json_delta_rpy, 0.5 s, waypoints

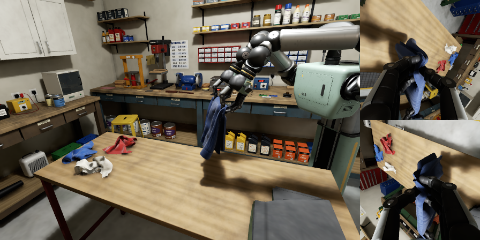R 686 -30 1201, 52 -11 -85, -83 17 -53, 2, tips 0 -7 142, 23 7 145, 0 13 146, -23 6 144. L 725 152 1206, 52 -12 -85, 83 -19 53, 3, tips 0 6 143, 23 -7 145, 0 -14 147, -23 -8 145. Base. Camera 1046 858 1463, -16 -91 -37, -98 20 -5

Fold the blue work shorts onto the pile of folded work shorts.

{"right": {"position": {"x": 0.9, "y": 0.4, "z": -0.4}, "grip": 0.00, "thumb": {"thumb_x": 0.0, "thumb_y": 8.8, "thumb_z": -4.5}, "index": {"index_x": 0.0, "index_y": -3.3, "index_z": -1.2}, "middle": {"middle_x": 0.0, "middle_y": -10.0, "middle_z": -3.5}, "ring": {"ring_x": 0.0, "ring_y": -1.8, "ring_z": -1.0}}, "left": {"position": {"x": 1.0, "y": 0.2, "z": -0.7}, "grip": 0.00, "thumb": {"thumb_x": 0.0, "thumb_y": -11.5, "thumb_z": -6.0}, "index": {"index_x": 0.0, "index_y": 4.1, "index_z": -2.0}, "middle": {"middle_x": 0.0, "middle_y": 10.4, "middle_z": -3.6}, "ring": {"ring_x": 0.0, "ring_y": 4.7, "ring_z": -2.0}}, "base": {"forward": -71.6, "left": 110.6, "turn_left": -4.9}}
